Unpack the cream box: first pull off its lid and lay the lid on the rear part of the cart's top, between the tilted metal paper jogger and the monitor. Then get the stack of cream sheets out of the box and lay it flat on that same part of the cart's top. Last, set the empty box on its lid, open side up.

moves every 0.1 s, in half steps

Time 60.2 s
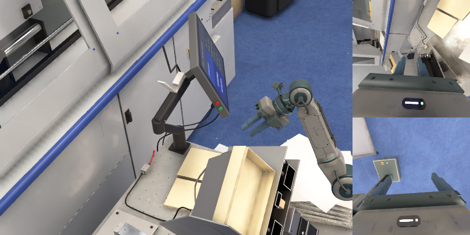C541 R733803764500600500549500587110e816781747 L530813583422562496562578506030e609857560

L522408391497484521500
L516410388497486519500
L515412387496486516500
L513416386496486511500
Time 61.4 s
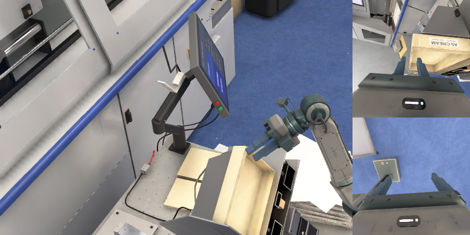C541 R733803764500600500549500587110e816781747 L527786529418554480551584516030e610835519

hold
hold
hold
hold
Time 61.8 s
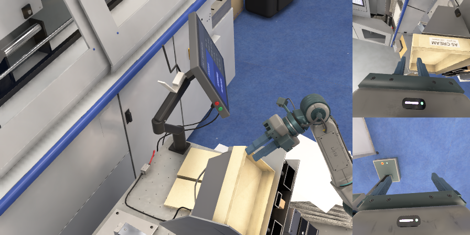C541 R733803764500600500549500587110e816781747 L527786529418553480551585516030e610835519

L500500500
hold
L502500501
hold
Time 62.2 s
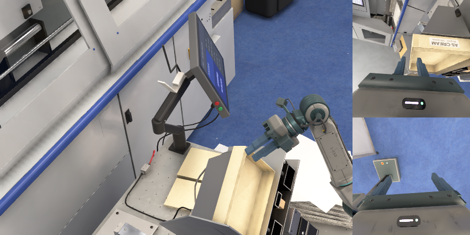C541 R733803764500600500549500587110e816781747 L527786529418553480551585516030e610836519

hold
hold
L481510501
L460522503
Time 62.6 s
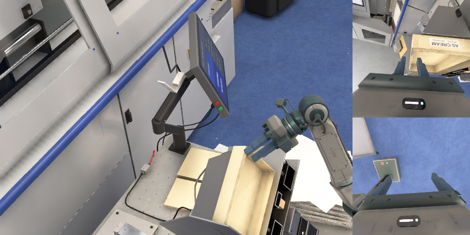C541 R733803764500600500549500587110e816781747 L525787529418553480551585516030e610836519

L444534506
L445534504
L464522503
L485508498
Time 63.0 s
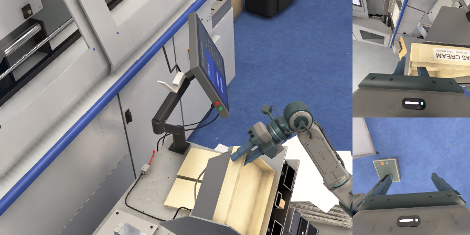C541 R733803764500600500549500587110e816781747 L516793530418554480551584516030e609838524

hold
L504496497502500501470
hold
hold
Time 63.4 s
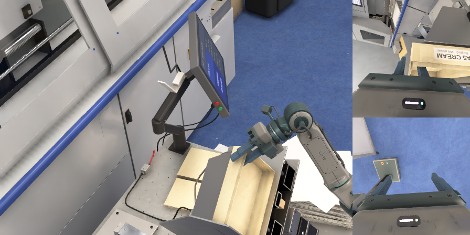C541 R733803764500600500549500587110e816781747 L516793530418553480551585516027e609838524

hold
hold
hold
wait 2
L506484501
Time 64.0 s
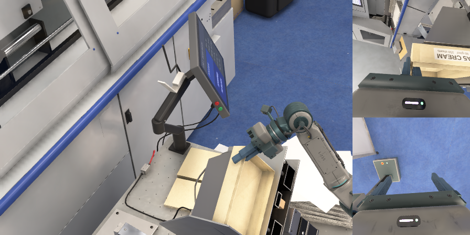C541 R733803764500600500549500587110e816781747 L516793530418553480551585516005e609838524

L510468506
L519444506
L524428511497502501500
L525426525485508503500
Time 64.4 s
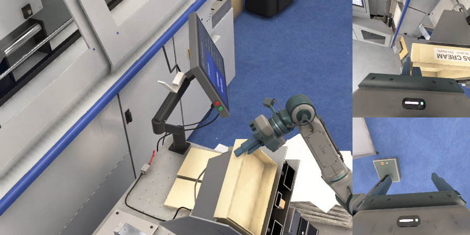C541 R733803764500600500549500587110e816781747 L519785531418553480551584516005e606834528

L523432545472516505500
L518440558466520508500
L515442563463522509500
L512442564463522509500
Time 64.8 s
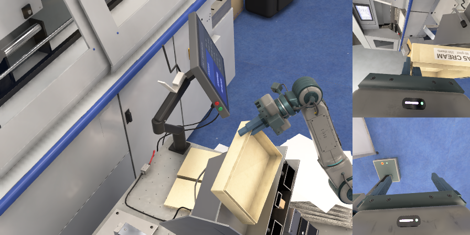C541 R733803764500600500549500587110e816781747 L522774541414546480548587494005e602831538

L514440565462522511500
L514440570464522512500
L513444576463522514500
L511456588464522512500
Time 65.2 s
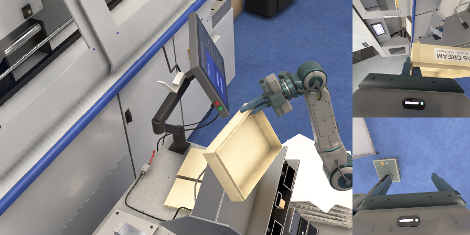C541 R733803764500600500549500587110e816781747 L524764553408536483540586468005e600829550

L506470600464522512500
L502488611463522509500
L501504617464524507500
L501522622464524503500
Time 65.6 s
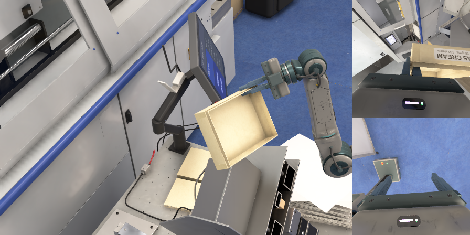C541 R733803764500600500549500587110e816781747 L524761573404527489529577444005e600832566

L499536621465524501500
L501548617465522501500
L501558613464520498500
L503566607464518498500
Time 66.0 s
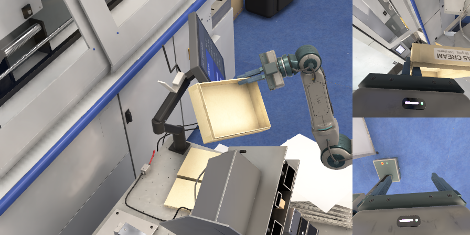C541 R733803764500600500549500587110e816781747 L524769595403525496519563425005e604840581

L503574602463516496500
L504582596463514496500
L505588590463512493500
L503596582461508492500
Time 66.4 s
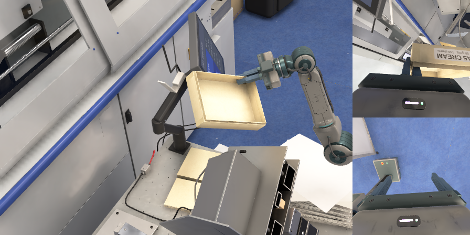C541 R733803764500600500549500587110e816781747 L524784613404528499514543411005e611850594

L503602573459504491500
L502608563458502488500
L500612553458500488500
L496614544458496486500
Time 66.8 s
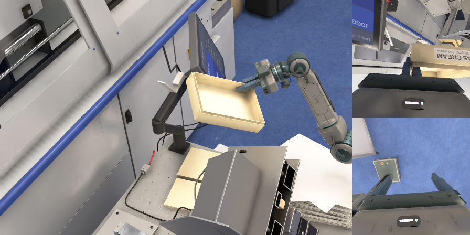C541 R733803764500600500549500587110e816781747 L524803626406533493514518403005e620859604

L494618536459494484500
L492620530461492483500
L492624527463490484500
L489624524465490485500
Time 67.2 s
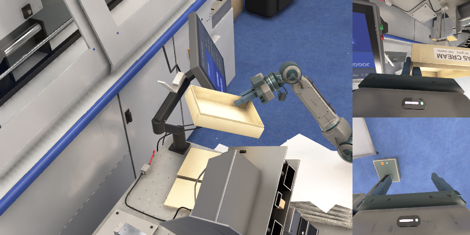C541 R733803764500600500549500587110e816781747 L523825632410539479519492402005e629866610

L489624524468490484500
L489622524470492484500
L490622526475494484500
L490624526479498484500
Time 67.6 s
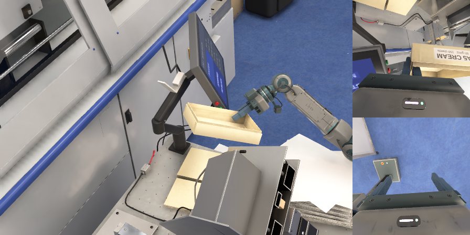C541 R733803764500600500549500587110e816781747 L521848637416542466522471407005e633869613

L492624527484500484500
L495624529486502483500
L498622533491504483500
L500622537496508482500
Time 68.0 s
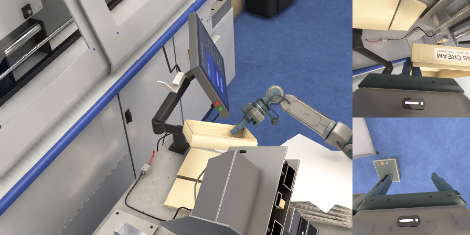C541 R733803764500600500549500587110e816781747 L519871643420548463518460410005e635870614

L503622540500510479500
L505622544505514478500
L510620549511518476500
L512612552517522473500
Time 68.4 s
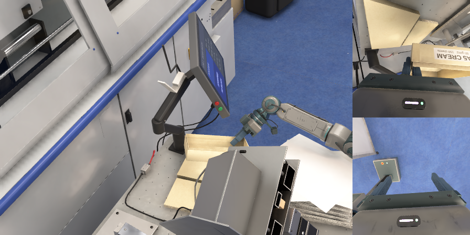C541 R733803764500600500549500587110e816781747 L520893651425559470506461408005e635869615

L510598556522526473500
L507578557527528476500
L505560553530528480500
L501540551530528482500
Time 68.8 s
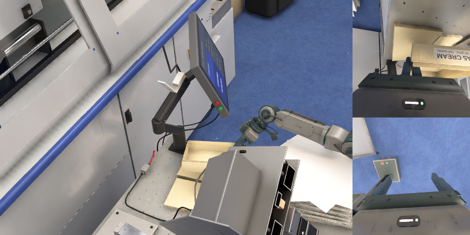C541 R733803764500600500549500587110e816781747 L521910662432573491485475404005e633867614

L497528546530530487500
L497520539531530490500
L495520529532528492500
L497510517524520495500
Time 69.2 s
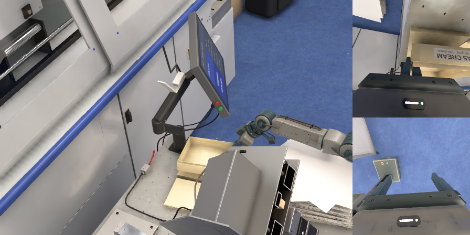C541 R733803764500600500549500587110e816781747 L521916670439577517467495406005e630867610

hold
hold
hold
L501496498
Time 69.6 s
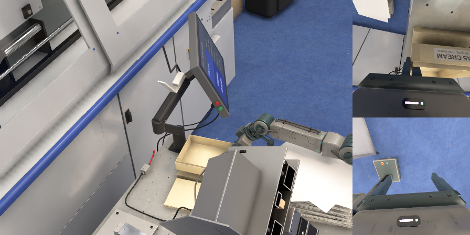C541 R733803764500600500549500587110e816781747 L520916671441577524463500407005e629868609

hold
hold
hold
hold
L502494497
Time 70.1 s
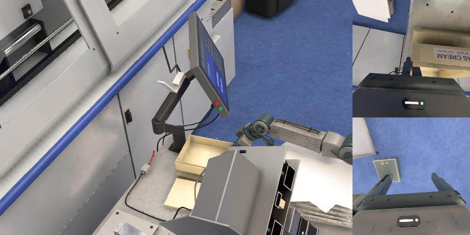C541 R733803764500600500549500587110e816781747 L520916671441577524463500407005e629868609

L502492497
L502494497
hold
hold
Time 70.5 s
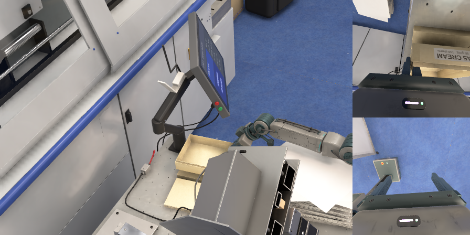C541 R733803764500600500549500587110e816781747 L520916671441577524463500407005e629868609

L502512497
L502526497
L501536498
L501536498500500500525
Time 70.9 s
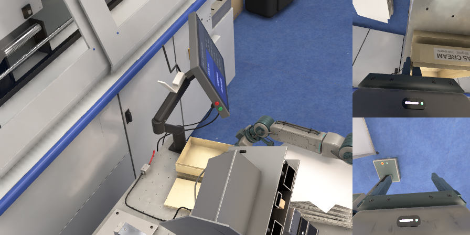C541 R733803764500600500549500587110e816781747 L520920670441577524463500407005e629867609

L501522498
L502508497
hold
hold
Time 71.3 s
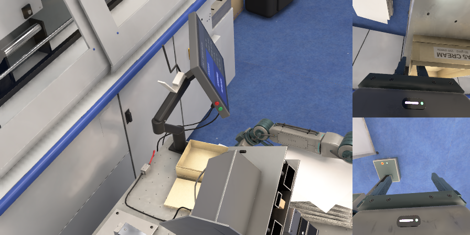C541 R733803764500600500549500587110e816781747 L520923671441577524463500407030e628866609

hold
hold
hold
hold
L502476497
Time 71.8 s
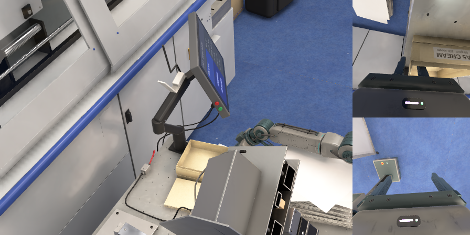C541 R733803764500600500549500587110e816781747 L520923670441577524463500407030e628866609

L503452499
L505432503
L509422512
L515416522
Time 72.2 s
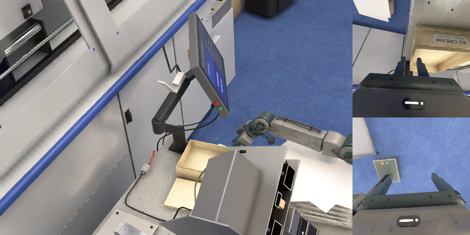C541 R733803764500600500549500587110e816781747 L521912672441577524463500407030e630868609

L519412531
L522408535
L520412534
L515438522
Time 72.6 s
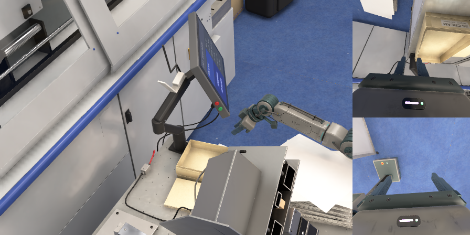C541 R733803764500600500549500587110e816781747 L525896678441577524463500407030e631866614

hold
L503492499
L501496498
hold
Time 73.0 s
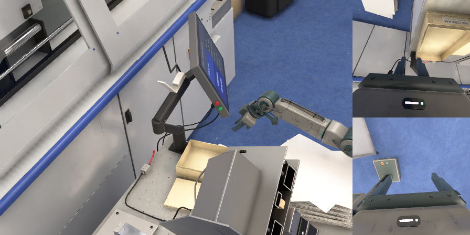C541 R733803764500600500549500587110e816781746 L525894679441577524463500407030e631865615

hold
hold
hold
hold
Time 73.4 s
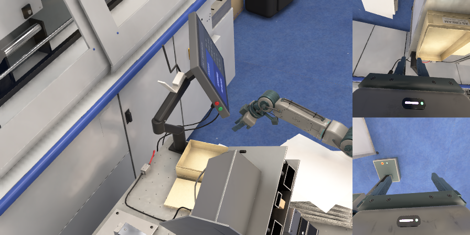C541 R733803764500600500549500587110e816781747 L525894679441577524463500407030e631865615

hold
hold
hold
hold
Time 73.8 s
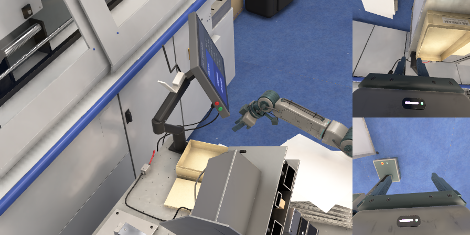C541 R733803764500600500549500587110e816781747 L525895679441577524463500407030e631865615

hold
hold
hold
hold
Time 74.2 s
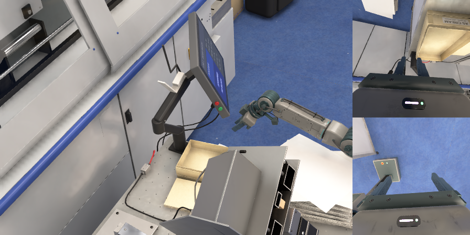C541 R733803764500600500549500587110e816781747 L525894679441577524463500407030e631865615

done
